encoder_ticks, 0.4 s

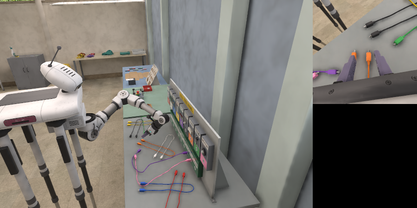R joints -41 112 105 102 58 115 163, 621 30 71, -56 44 -71, 62 79 0, 43. Torso joints 565. Base. Camera 375 -1157 879, 26 87 -42, 95 -30 -4
1583,3320,3245,3203,2705,3357,3900,43,565,0,0,2048

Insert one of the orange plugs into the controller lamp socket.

1576,3282,3273,3224,2747,3327,3892,28,565,0,0,2048
